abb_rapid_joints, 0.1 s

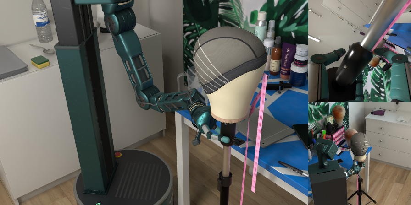R joints 35 17 98 -62 -48 -40, 540 -417 132, 81 -59 -4, 59 81 -2, 84, tips 0 -49 153, 44 25 153, -44 25 153. Torso joints 487. Camera 480 -1400 833, -17 84 -51, 98 16 -6
MoveAbsJ [35.3,17.4,98.4,-62.3,-47.5,-39.5], vmax, fine, tool0;
g_MoveTo 83.6;
Set_thumb [0.0,-48.9,152.8];
Set_index [43.9,25.3,152.8];
Set_middle [-44.0,25.4,152.8];
Set_torso [487.0];

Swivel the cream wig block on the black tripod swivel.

MoveAbsJ [29.1,20.3,94.3,-74.4,-62.8,-30.0], vmax, fine, tool0;
g_MoveTo 84.9;
Set_thumb [0.0,-50.5,153.3];
Set_index [44.3,25.2,152.9];
Set_middle [-44.4,25.2,152.8];
